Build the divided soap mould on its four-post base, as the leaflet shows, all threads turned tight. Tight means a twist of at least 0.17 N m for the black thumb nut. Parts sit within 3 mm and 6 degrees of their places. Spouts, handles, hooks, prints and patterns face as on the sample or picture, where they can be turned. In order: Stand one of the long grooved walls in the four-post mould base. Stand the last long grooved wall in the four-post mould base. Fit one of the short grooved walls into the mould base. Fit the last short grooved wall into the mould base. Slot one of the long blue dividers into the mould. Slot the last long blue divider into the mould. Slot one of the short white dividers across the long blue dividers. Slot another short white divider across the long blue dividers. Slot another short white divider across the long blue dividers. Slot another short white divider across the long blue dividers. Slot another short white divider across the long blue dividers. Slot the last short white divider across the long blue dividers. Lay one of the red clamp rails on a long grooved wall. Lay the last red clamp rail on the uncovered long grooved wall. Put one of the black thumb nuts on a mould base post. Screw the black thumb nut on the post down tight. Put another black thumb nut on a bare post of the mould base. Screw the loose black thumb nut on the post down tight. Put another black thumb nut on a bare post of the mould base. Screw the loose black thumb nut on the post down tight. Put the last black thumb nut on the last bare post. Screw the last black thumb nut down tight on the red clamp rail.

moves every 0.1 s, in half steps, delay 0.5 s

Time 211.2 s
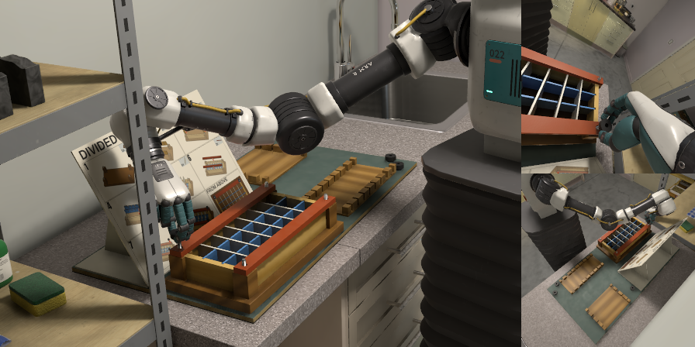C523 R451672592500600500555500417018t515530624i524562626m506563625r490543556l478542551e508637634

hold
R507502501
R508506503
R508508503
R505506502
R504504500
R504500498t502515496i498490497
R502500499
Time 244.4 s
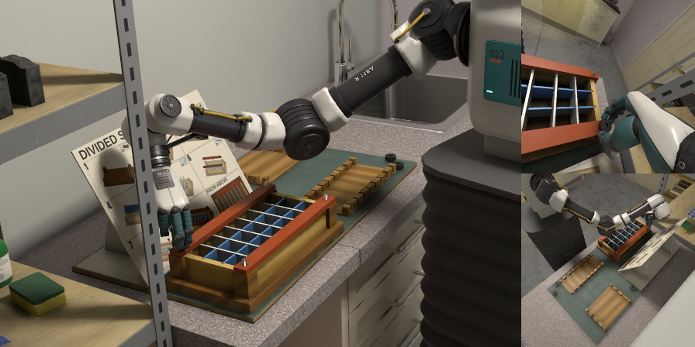C523 R451676592501600501537500407019t516528624i524562625m507562625r490540561l479539556e512642640

R502502499501570502500r499501499l500501499
R502502499501544502500r499501499l500501499
hold
hold
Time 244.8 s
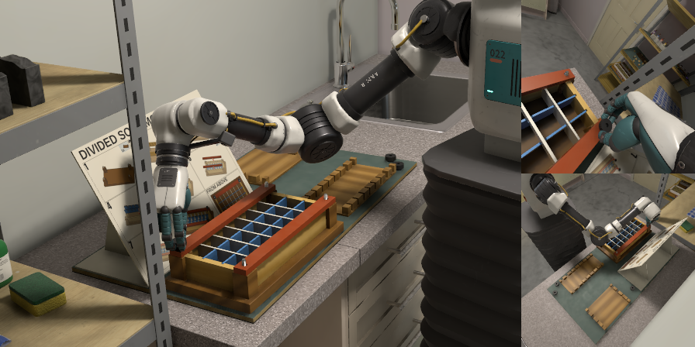C523 R451677592500600500477500403018t515529624i524562625m506562625r490541558l479540553e519650654

hold
R500502500502514499500
R500502500502532499500
R502502499502562499500
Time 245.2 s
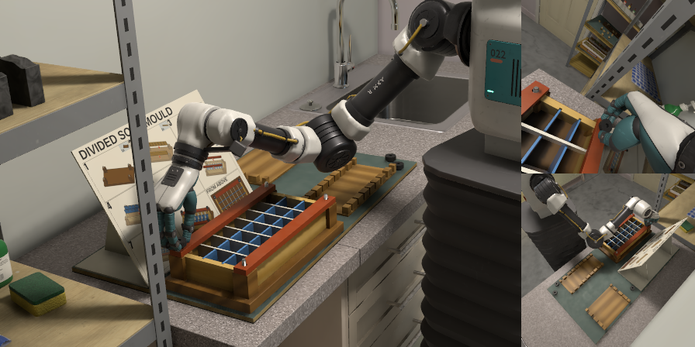C523 R451677592500600500440499420018t515529624i524561625m506562625r490542557l478542551e525656655

R500502500502590499500
R500502500502606499500
R501502502502608499500
R503502501502596499500
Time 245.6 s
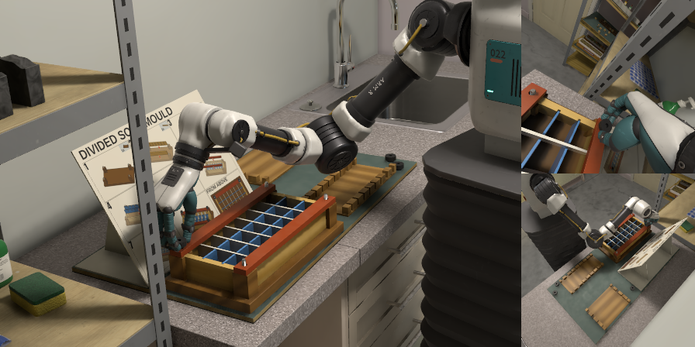C523 R451677592500600500435500424018t516529624i524561625m506562625r490542556l478542551e526657655

R503502501503580501500
R503502501504548500500
R503502501504520498500
hold
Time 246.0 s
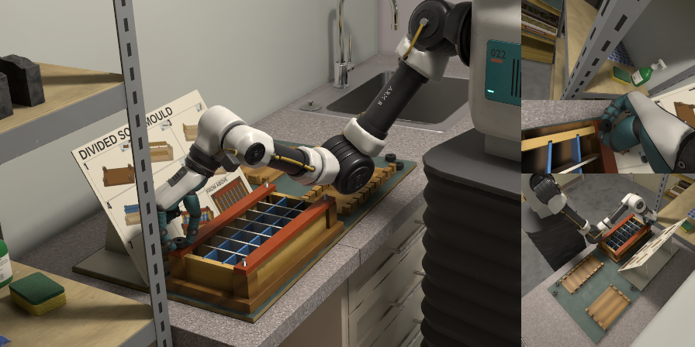C523 R451677592500600499406500465018t516529624i524561625m506562625r490542556l478542551e532663642

hold
R503496501t502518495i499493498m499491497r500501499
R503494501t500506499i500498499m500497499r500501500
R503494501502490499500t500499500i500501500m500501500r500499500
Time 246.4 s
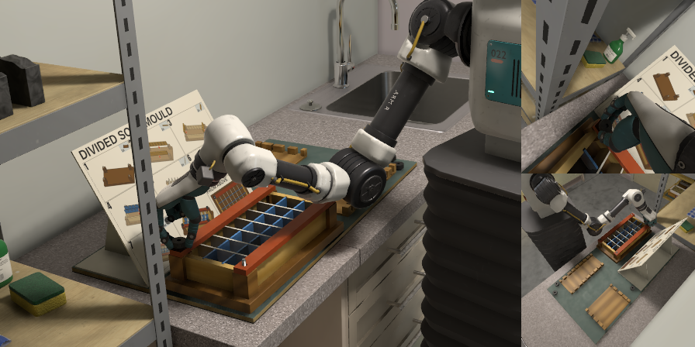C523 R451677592499600500402499520018t516529624i524561625m506562625r490542556l478542551e536664626

R503494501502478499500t500497500i500503500m500503500r500499500
R503494501500458500500t500496500i500505500m500505500
R503494501500438500500t500496500i499508500m500507500r500499504l501498502
R503496501500416500500t499497499i500506500l500499503
